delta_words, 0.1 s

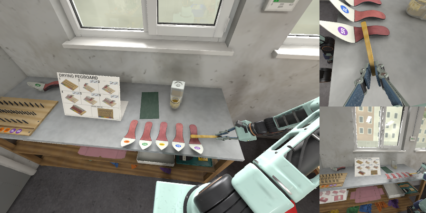R 365 719 387, -54 81 23, 1 -27 96, 13. Base. Head 6 49. Camera 759, 0 75 66, 100 0 0

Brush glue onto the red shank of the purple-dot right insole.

R down 4 near 16 tipaway 1 close 4 B500500500 E499500
